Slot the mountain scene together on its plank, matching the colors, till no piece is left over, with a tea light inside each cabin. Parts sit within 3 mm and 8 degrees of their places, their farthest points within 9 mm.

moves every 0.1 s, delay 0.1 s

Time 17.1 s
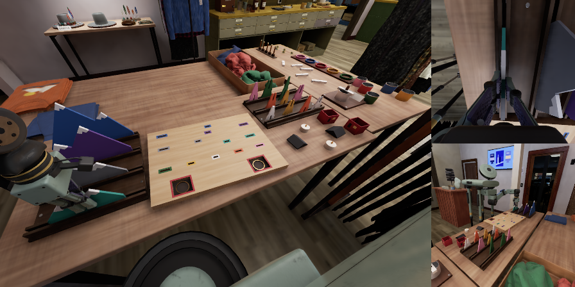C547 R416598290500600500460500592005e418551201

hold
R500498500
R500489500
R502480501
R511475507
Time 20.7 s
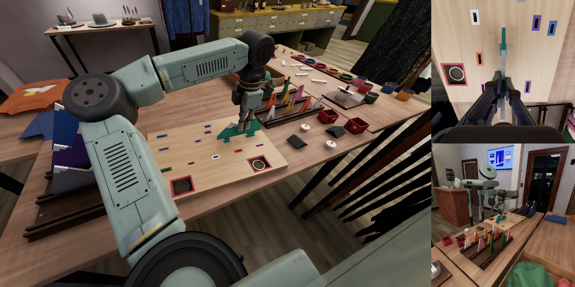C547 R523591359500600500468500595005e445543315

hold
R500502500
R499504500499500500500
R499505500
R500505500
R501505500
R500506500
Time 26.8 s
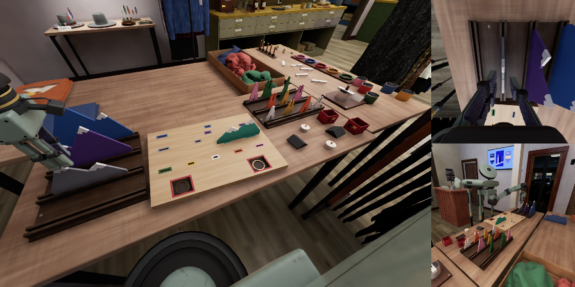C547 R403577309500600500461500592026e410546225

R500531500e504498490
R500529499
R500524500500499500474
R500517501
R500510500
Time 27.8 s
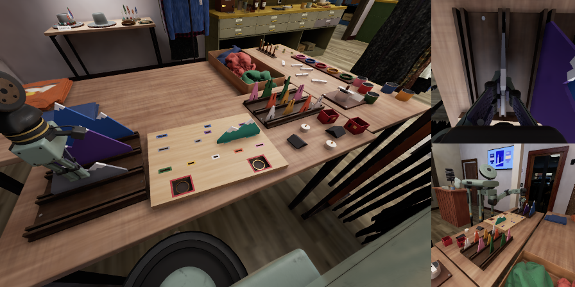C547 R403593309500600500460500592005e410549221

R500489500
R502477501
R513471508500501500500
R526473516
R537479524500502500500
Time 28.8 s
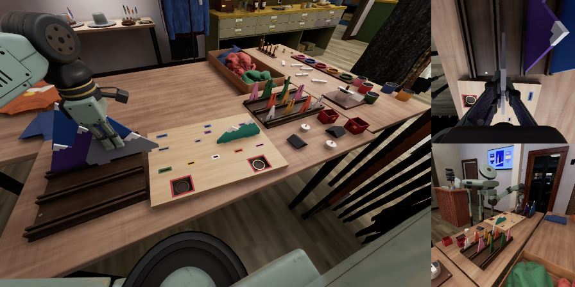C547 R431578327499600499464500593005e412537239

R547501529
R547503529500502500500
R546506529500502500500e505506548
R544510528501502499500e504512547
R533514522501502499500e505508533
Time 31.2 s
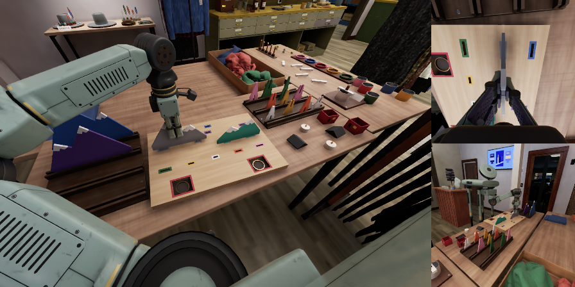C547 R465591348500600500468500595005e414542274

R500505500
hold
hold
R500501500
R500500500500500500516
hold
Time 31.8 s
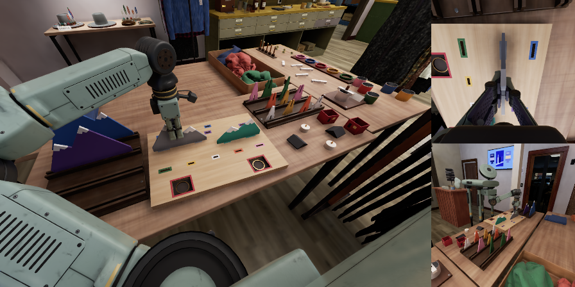C547 R465592348500600500468500595005e414542274

hold
hold
hold
hold
R500498500
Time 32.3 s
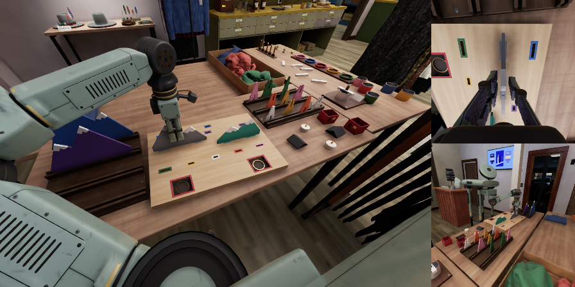C547 R465592348500600500468500595022e414542274

R500490500
R499479500
R496467499
R490459498
R478460495500499500500
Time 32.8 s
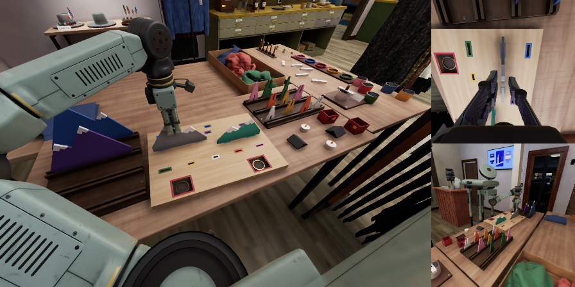C547 R463581348500600500468500595022e415539274

R466466492500498500507
R457473489499498500500
R455479489499498500500
R453484489500498500500
R452487488500498501500
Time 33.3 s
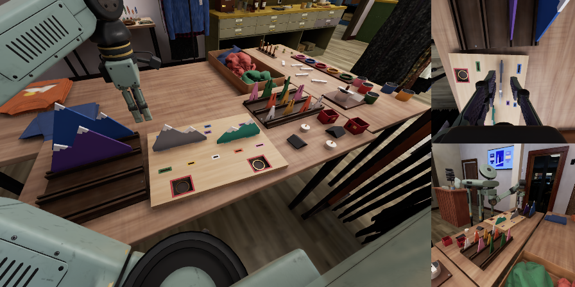C547 R443565343501600500465500594029e414536265

R452490488500498501500
R450491488
R451493488500498500500
R451495488
R452498489499498501500
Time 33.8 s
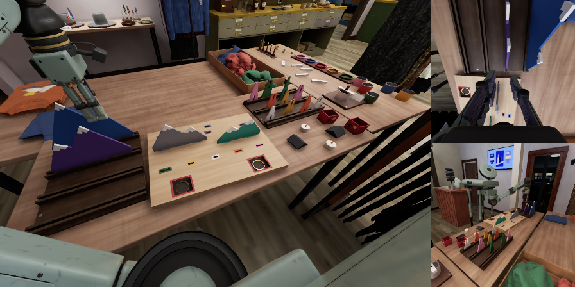C547 R414560336501600500462500593029e411538254

R454501489499498501500
R465506492
R477509494500499501500
R489510498
R496508499
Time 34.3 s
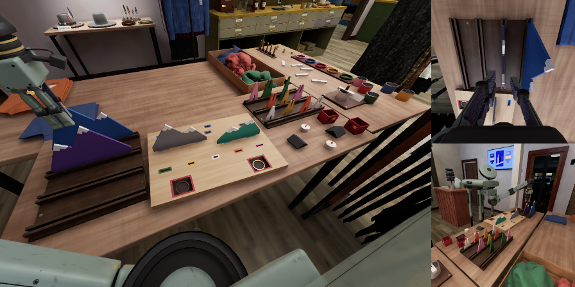C547 R398563332500600500460500592029e410541252

hold
hold
R501500501
hold
hold
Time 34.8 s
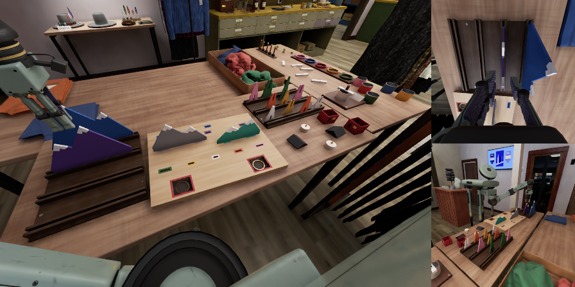C547 R398564332500600500460500592029e410542251

R500500500
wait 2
R500511499e499502494
R500522499e499502489
R500531499e499501487
R500534500
R500532500
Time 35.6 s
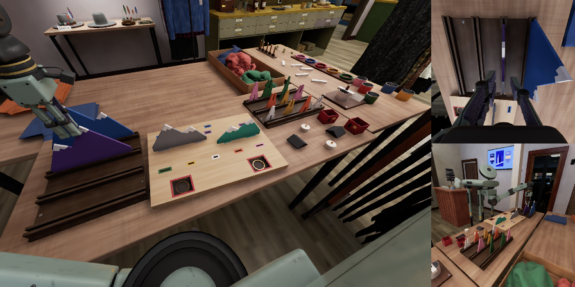C547 R398574332500600500460500592029e409543247

R499528500501500500471
R500519500
R501511500
R500505500
hold
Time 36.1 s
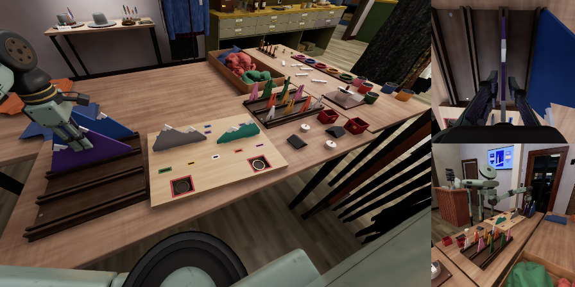C547 R398585332500600500460500592017e407548245

hold
hold
hold
hold
R500488500
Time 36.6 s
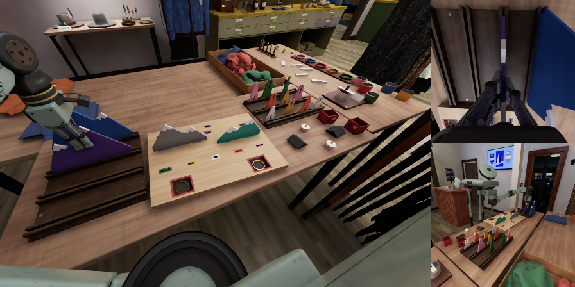C547 R398586332500600500460500592005e407548245

R502477500
R514473505
R528475511500501500500
R541480515
R549486517499501500500
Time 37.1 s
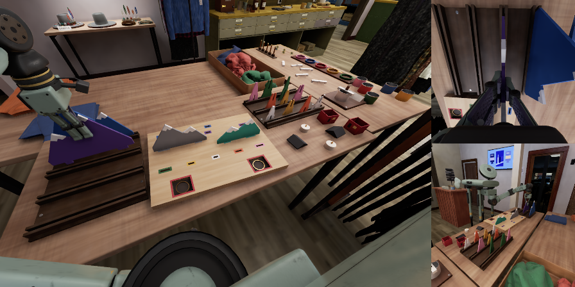C547 R406574335500600500460499592005e410541250

R553491519
R553494520500502499500
R552496519
R552497519
R552498519500501500500
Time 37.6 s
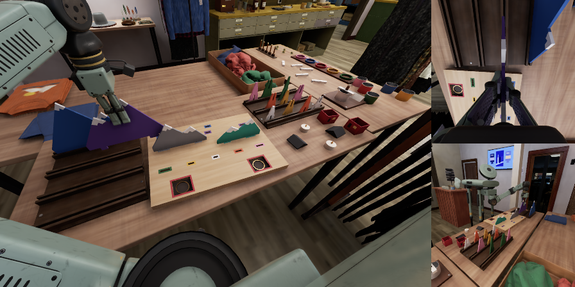C547 R431571344500600500463500593005e413537260

R552499519
R552499519501501499500e512497533
R553500520501502499500e512504537
R552501520e516502538
R553502519500501500500
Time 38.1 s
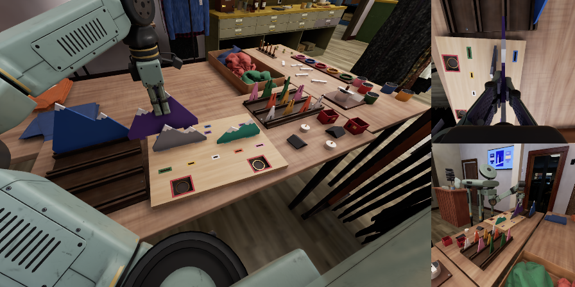C547 R463570356500600500465500594005e422534282

R552501519500501500500e521502538
R553502519e523508541
R553505520501502499500e526506538
R551506519e529501533
R551508518
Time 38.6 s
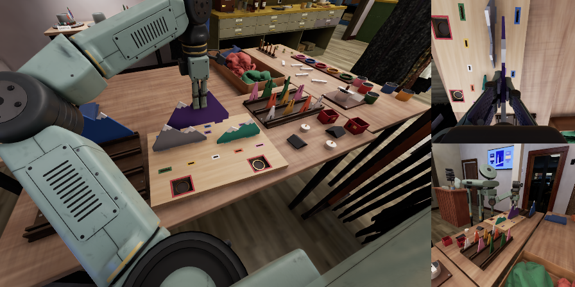C547 R488572365500600500467500594005e432535299

R548512517500501500500
R538514514
R526515510
R513513506
R505509503
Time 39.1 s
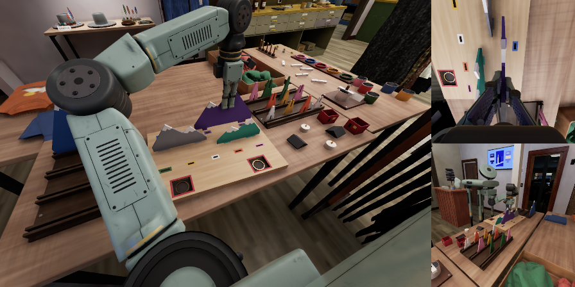C547 R510578373499600499468500595005e447537313

R501505500
hold
hold
hold
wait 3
R501501501501501500500
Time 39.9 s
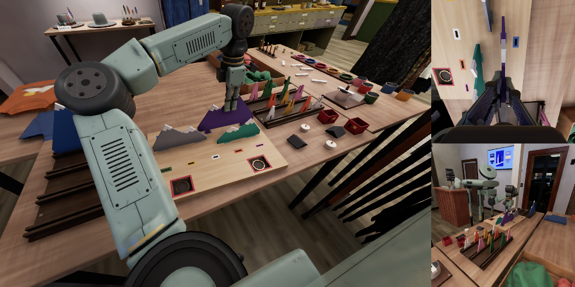C547 R512581374500600500468500595005e447538313

R501503501
R501505500
R500506500
R500506500
R500506500
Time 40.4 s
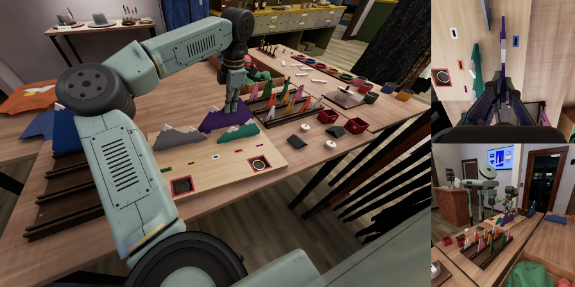C547 R512583374500600500469499595005e447538314

R500506500
R500505500
R500503500
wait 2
R500501500
R500500500500500500516
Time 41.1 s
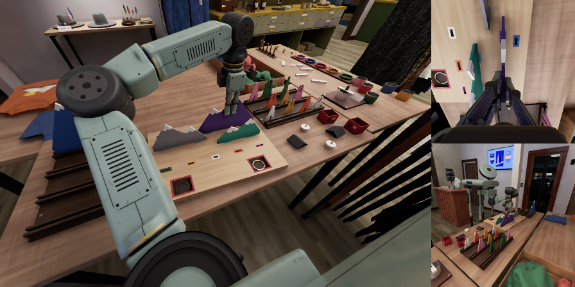C547 R512585374500600501469499595005e446539314

hold
hold
hold
hold
hold
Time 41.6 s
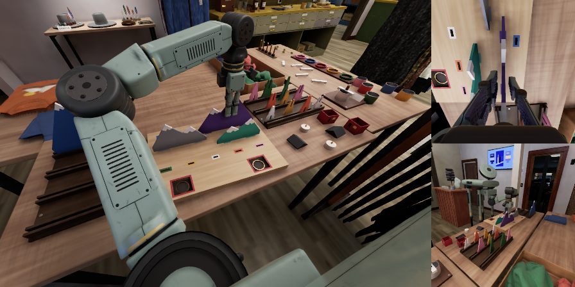C547 R512585374500600501469499595022e446539314

R500498500
R500488500
R499477500
R490466496
R479462491
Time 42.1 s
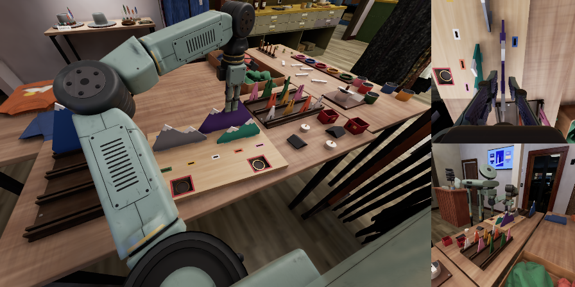C547 R511578374500600501469499595022e447537313

R466464486500499500500
R458472483500499500511
R452478482500499500500
R450482482499499500500
R450486483499498500500
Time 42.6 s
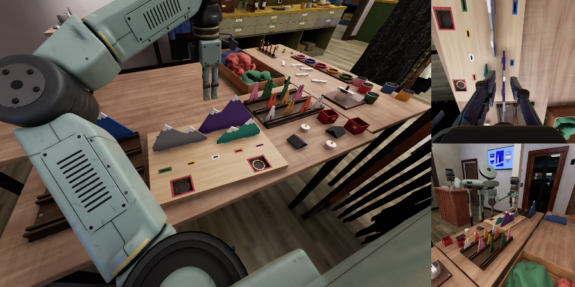C547 R488560364500600501467499594033e435531298

R449488484
R447489485499499501500
R446489487499499501500
R447491488
R446492488500498500500
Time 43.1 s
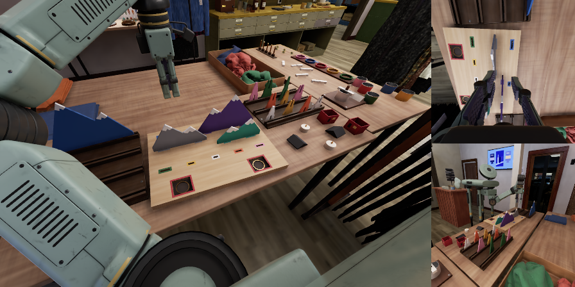C547 R463555357500600501465499594033e425532286

R445493489
R446494491499499501500e492498478
R444494493499499501500e496492479
R446494494e498492483
R445496495500498501500e499494487
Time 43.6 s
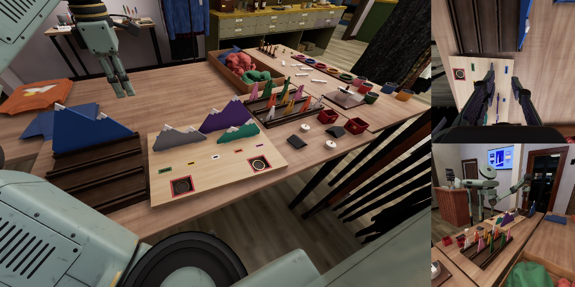C547 R433551352501600500463500593033e419533274

R445497496e501495492
R444497497e503495497
R444498498500499500500e504496503
R445500500e504498510
R447503501500499501500e505501515
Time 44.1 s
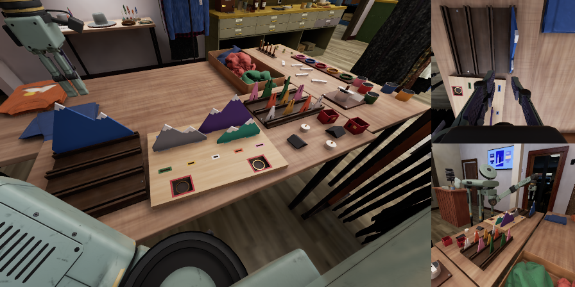C547 R403549350501600500461500592033e420530271

R458507502e503504514
R470510502500499502500e501505511
R484510502
R493509502
hold
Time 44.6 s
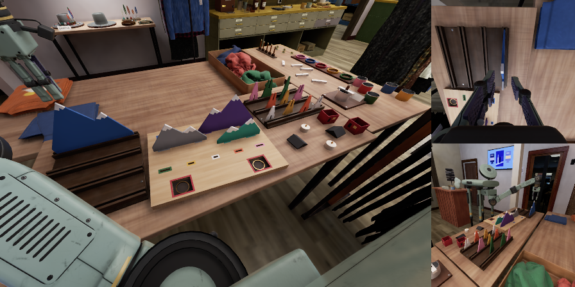C547 R386554350500600500460500591033e421532277

hold
hold
hold
hold
R500509501
R499518501
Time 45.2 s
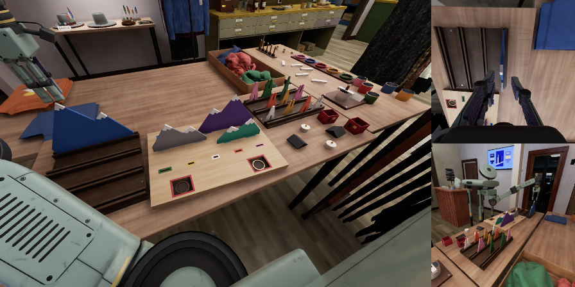C547 R386554350499600500460500591033e420532277

R499525501500501499500
R500528501
R500530500
R500530500
R500524500
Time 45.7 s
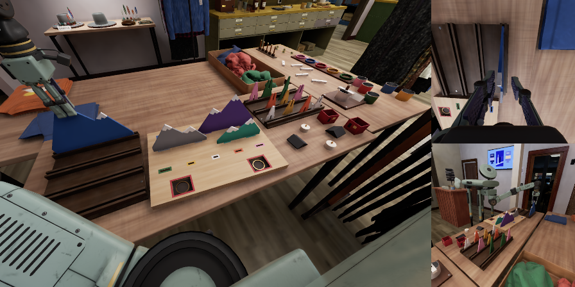C547 R385570351500600500460500592033e414539271

R500519500500500500467
R500513500
R500509500
R500504500
hold
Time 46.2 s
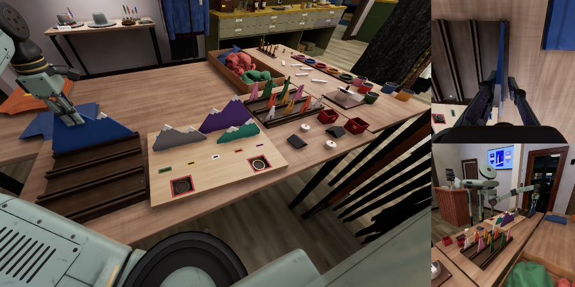C547 R385577351500600500460500592015e412542269

hold
hold
hold
hold
R500489500
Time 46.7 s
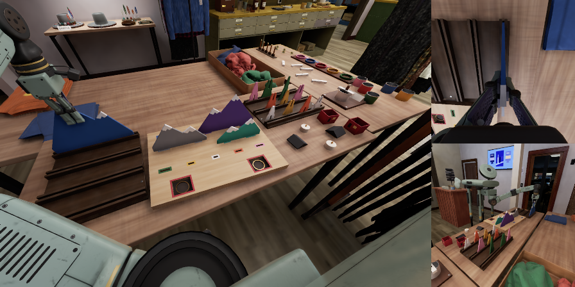C547 R385577351500600500460500592005e412542269

R503478501
R516472503
R531472506
R543479509500501500500
R549487511500502500500
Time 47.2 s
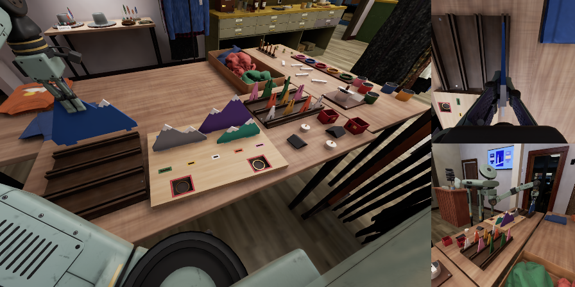C547 R394565353500600500461500592005e415537271

R552493511500502500500
R553495511
R555497511500502499500
R555498511
R554500511500502499500
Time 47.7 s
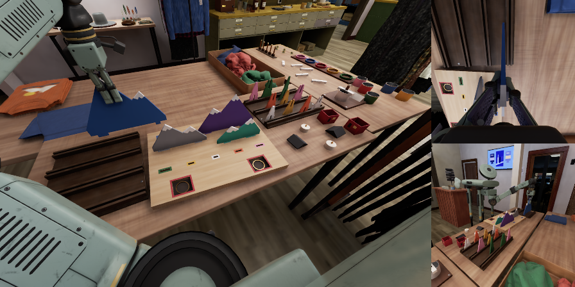C547 R426562359499600500464500593005e420532274

R554501511
R552502511500502500500
R554504512e509504523
R552508511500502499500e508508525
R549512511
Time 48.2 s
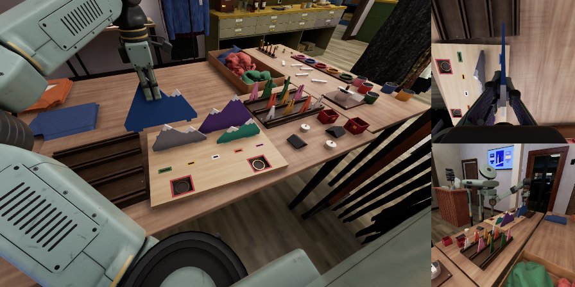C547 R454564365499600500467500594005e425532285

R537514508
R523515504500501500500
R511513502
R504510501
hold
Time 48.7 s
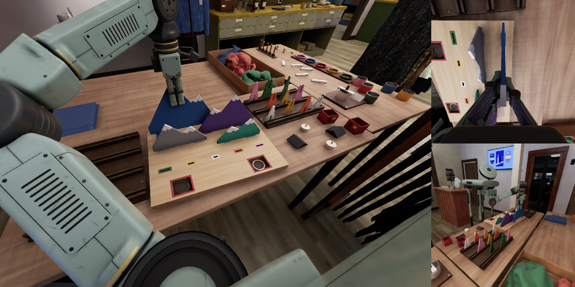C547 R466571368500600500468500595005e427534290

R500501500
hold
R500500500
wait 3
R500502500
R499504500
R499505500
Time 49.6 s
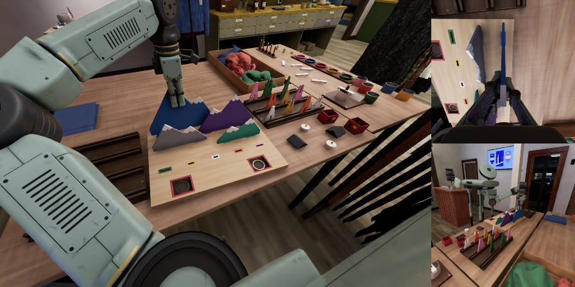C547 R466573368500600500468500595005e426535290

R500505500
R500506500
R500506500
R500505500
R500504500
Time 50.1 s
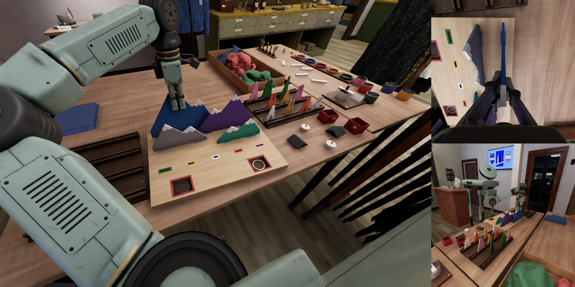C547 R466576368500600500468500595005e425536290

R500503500
hold
hold
R500501500
R500500500500500500516
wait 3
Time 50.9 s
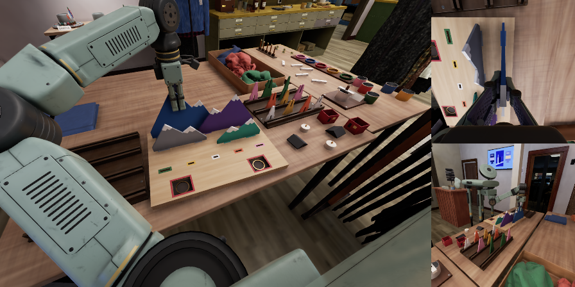C547 R466576368500600500468500595010e425536290

hold
hold
R500498500
R500491500
R500483500
